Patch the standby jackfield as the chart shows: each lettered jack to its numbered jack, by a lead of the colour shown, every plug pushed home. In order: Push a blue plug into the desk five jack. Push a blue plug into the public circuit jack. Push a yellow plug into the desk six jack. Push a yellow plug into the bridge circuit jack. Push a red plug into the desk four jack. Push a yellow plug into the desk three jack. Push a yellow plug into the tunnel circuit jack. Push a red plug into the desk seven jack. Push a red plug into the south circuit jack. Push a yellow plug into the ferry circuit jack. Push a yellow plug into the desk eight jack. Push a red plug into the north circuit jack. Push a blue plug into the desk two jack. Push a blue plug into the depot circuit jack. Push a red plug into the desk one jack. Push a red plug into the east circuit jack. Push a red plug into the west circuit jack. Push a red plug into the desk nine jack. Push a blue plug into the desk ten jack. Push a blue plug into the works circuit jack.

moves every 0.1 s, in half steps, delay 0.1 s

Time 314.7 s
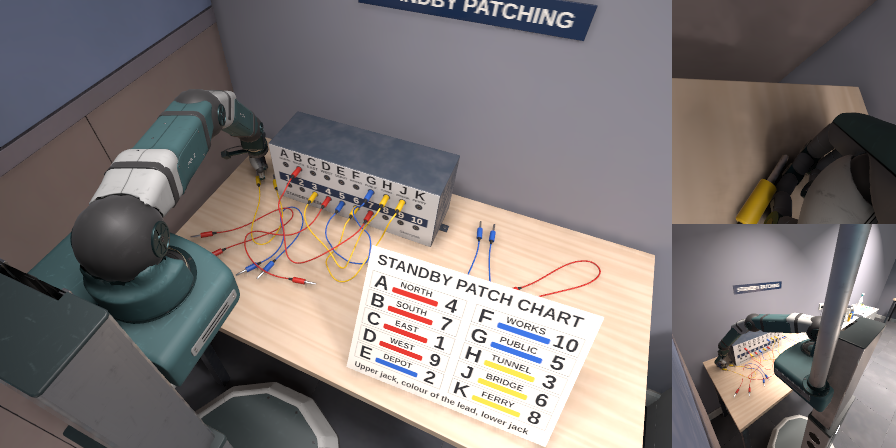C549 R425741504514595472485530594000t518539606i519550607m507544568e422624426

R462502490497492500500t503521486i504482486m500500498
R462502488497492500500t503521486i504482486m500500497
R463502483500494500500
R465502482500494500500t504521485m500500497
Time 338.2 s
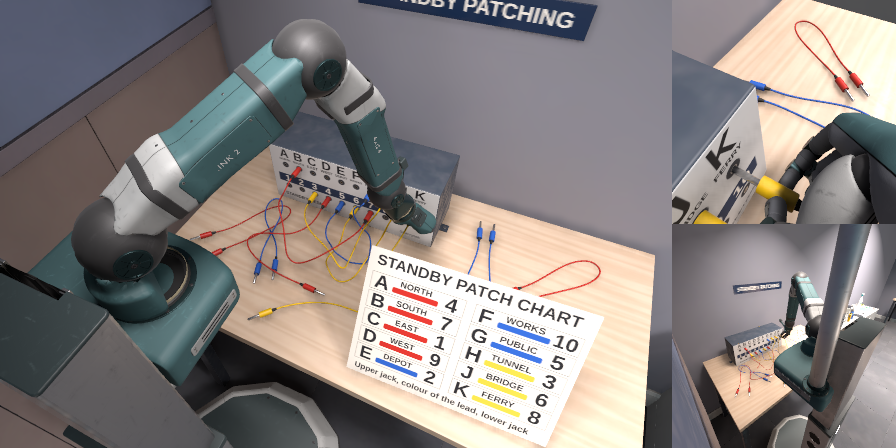C549 R530708427486580559585541465003t520533607i518557608m506546562e481576384

Rt500509495i502489493
hold
Rt500509496
R499500501
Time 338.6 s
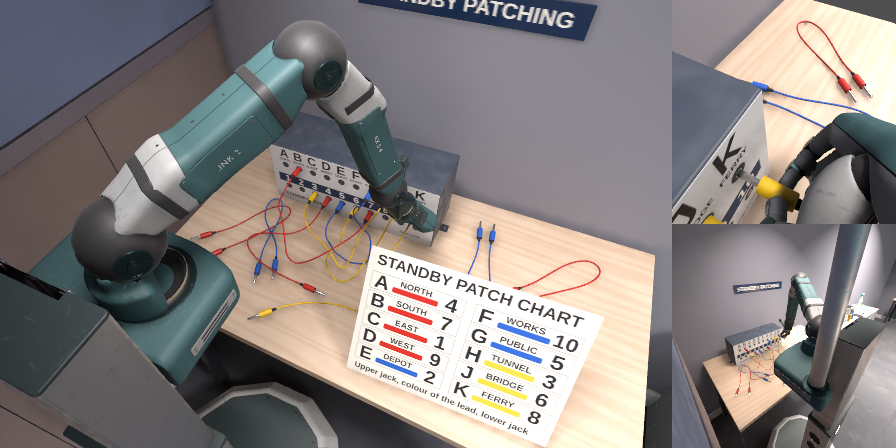C549 R530708428486580559585541465003t520533606i518557608m506546562e481576384

R503500506
R504500510503502500500
R506498511504504499500t501510495i503488492
R506498511506504497500t501512494i503486491
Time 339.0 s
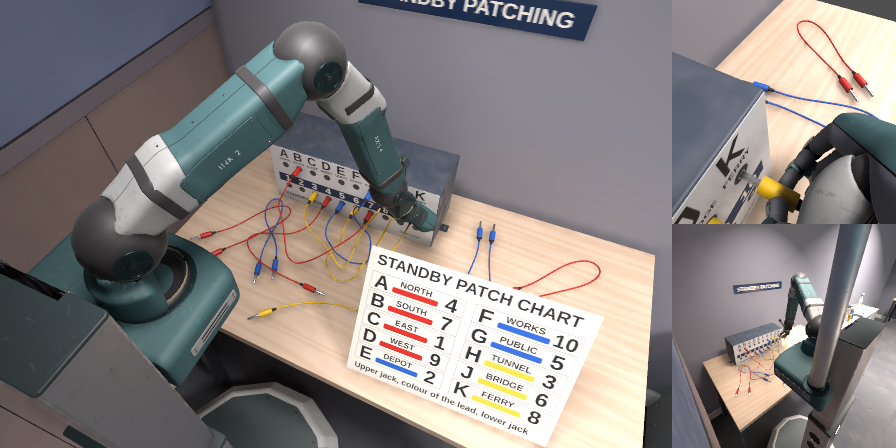C549 R531708429486579560584541465003t519533606i518557608m506546562e481576384

R509498511507504496500t502514492i504484489
R509498511506504497500t502516492i504482488
R506498511506504497500t503518490i505480486
R506496511506504497500t503520489i505479484
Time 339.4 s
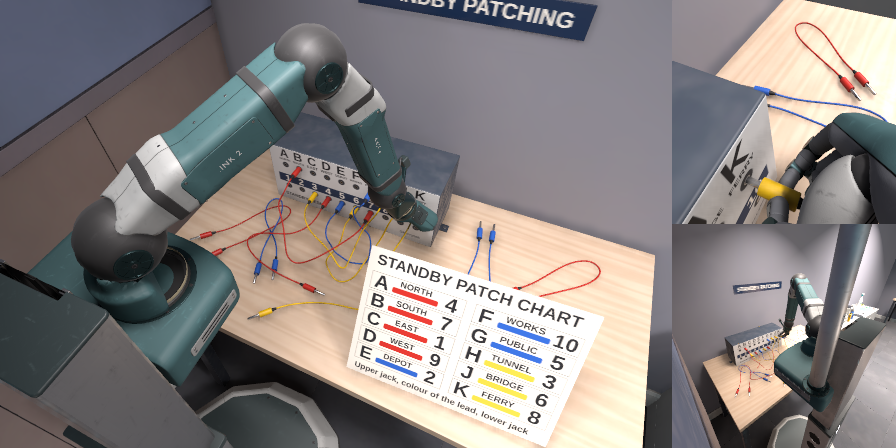C549 R532708430490577563584541463003t519534606i518557608m506546562e481577385

R507496510506504497500
R509496511507504496500
R509496511507504496500
R509494514507502496500
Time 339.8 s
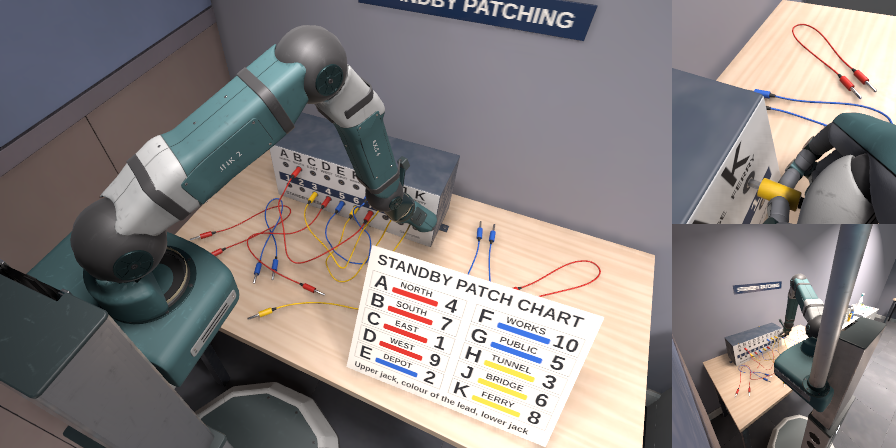C549 R532708431493574566583541462003t518534606i518557608m506546562e481578385

R510494515507502496500
R510496515506502497500
R511494520506504497500t503520488i505479485
R516494524507504496500
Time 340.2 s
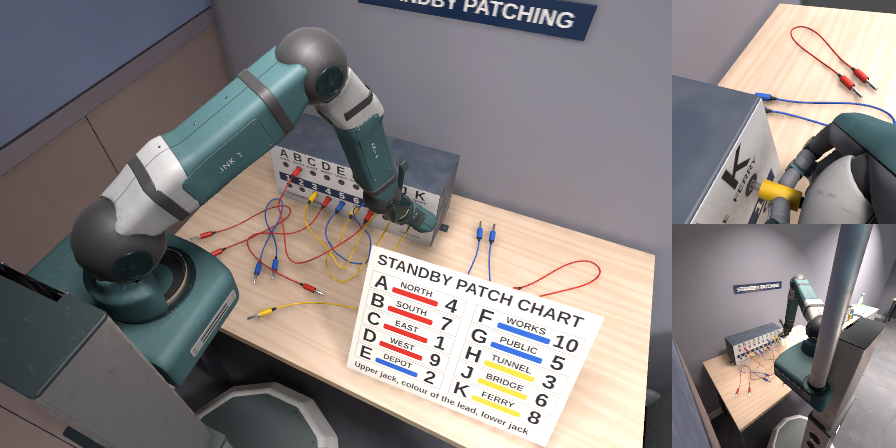C549 R532708431496572569582541461003t517534606i518557608m506546562e481579386

R517496525507502496500
R516494524506502497500
R514494520504502499500
R513494518
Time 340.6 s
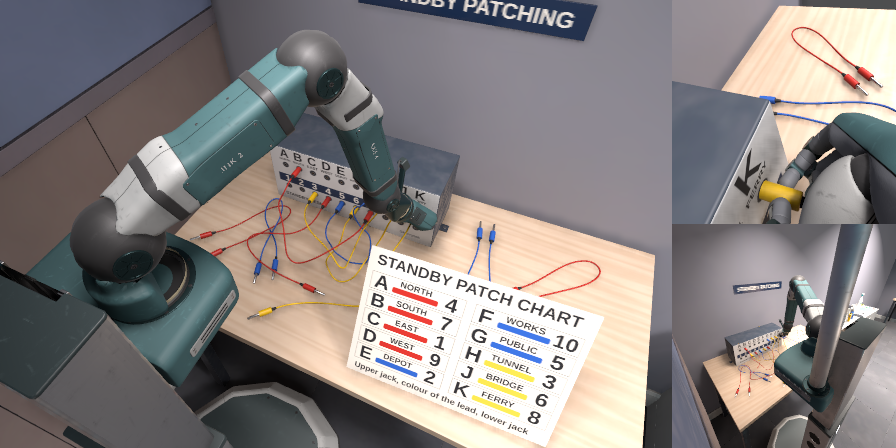C549 R534708434499570572582542461003t516534606i518557608m506546562e481580386

hold
hold
R509494511t502511494i502488493
R506494506t501500500i500499500
R503496500501500499500t500498500i500502500
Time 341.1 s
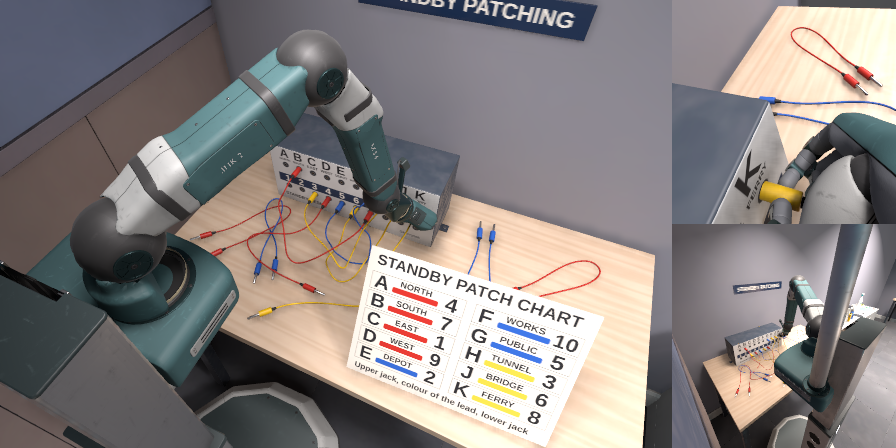C549 R534708434499569572582542461003t516534606i518558609m506546562e481580386

R500496494t500495502i500504500
R499498496t500491501i499510499m500499503
R499498496500500500500t500490501m500498507
R500484486500502500500t501496499i499506499m500498507
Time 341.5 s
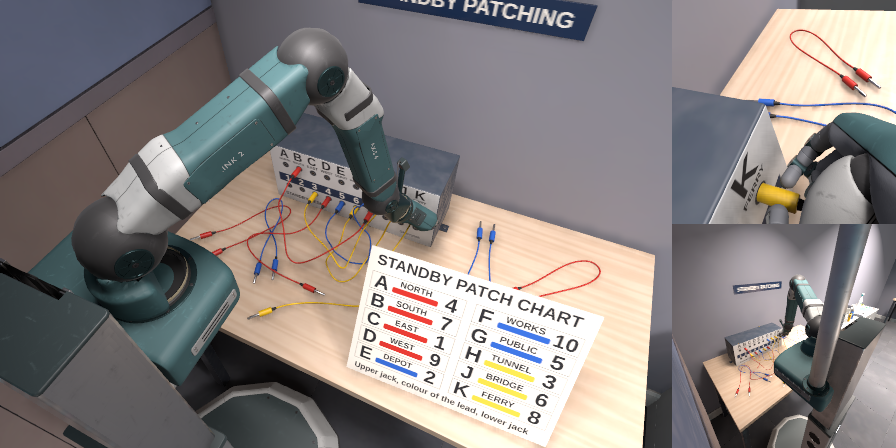C549 R534708433500569573582541460013t516527607i518564608m506545564e481579386

R500468472500504500500t501501499m500499507
R488456449500506500500m500500506
R473450437497504497500
R450456462489482492500
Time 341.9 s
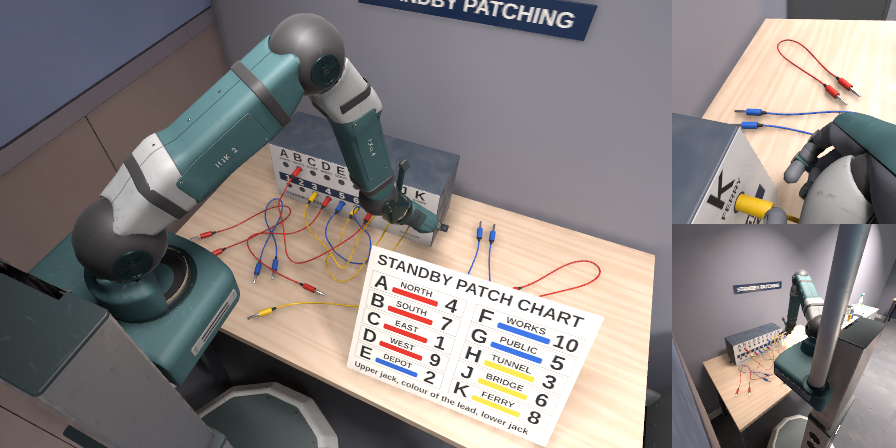C549 R532700425503569572581541457015t517526607i517568608m506543573e480573382

R429470501479460487500
R425482530474446483500i500499500
R427488543473442482500
R427490546474440480500
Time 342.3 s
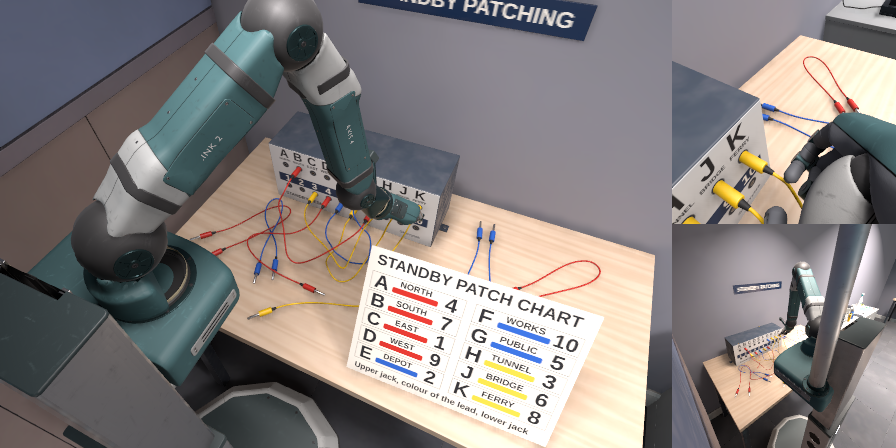C549 R518695425491580560594526479014t517527606i517568608m506544574e474563381

R427496543476440479500
R425510527477442478500
R421524509477444475500
R421538489477444472500
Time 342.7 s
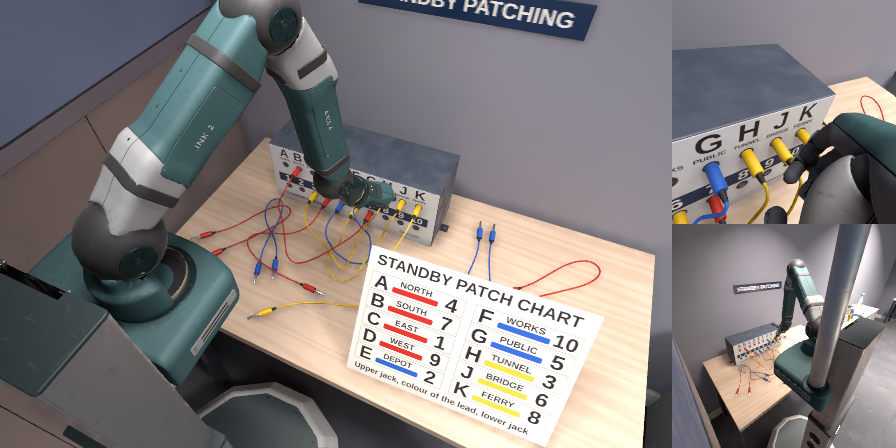C549 R502696430484591538598510518014t517527606i517567608m506544574e468561386

R422548477479444470500
R419552471479444470500
R421552470479446470500
R423552469480446469500
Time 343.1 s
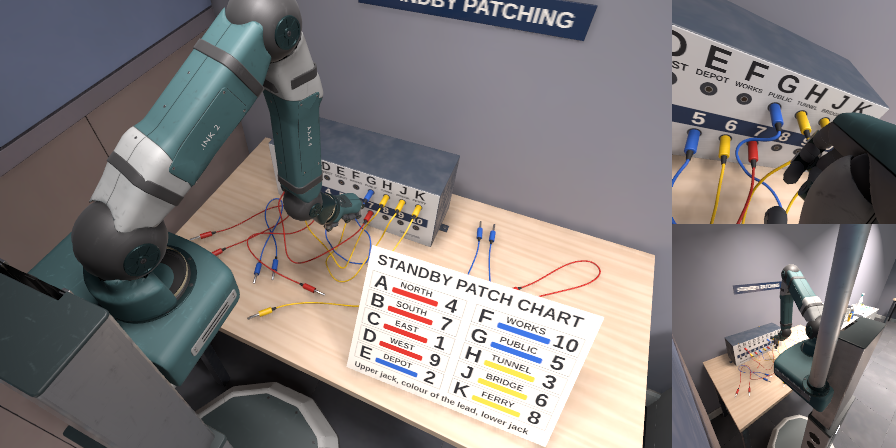C549 R486706424494598517582496556014t517527606i517567608m506544574e467567393

R423552469481444468500
R425552471481444468500
R426550469481446468500
R426548469484446468500
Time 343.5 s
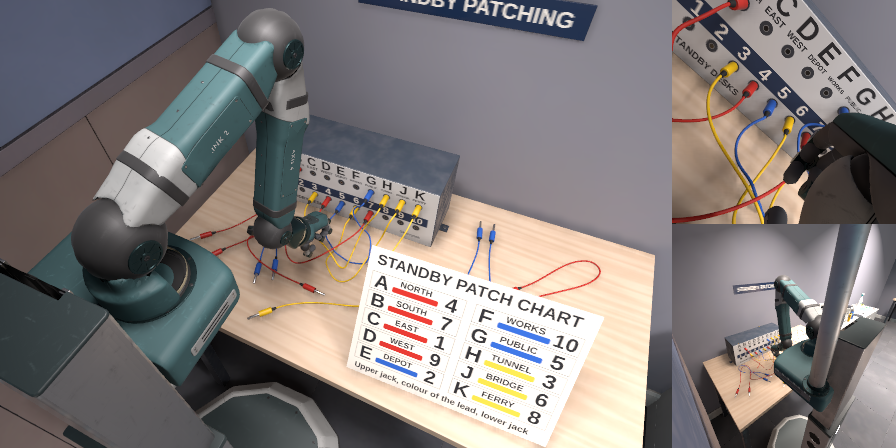C549 R471717416514599504551489586014t517527606i517567608m506544574e466580403

R428548471484444468500
R429548472486446466500
R435544472488448469500
R449534478491458475500
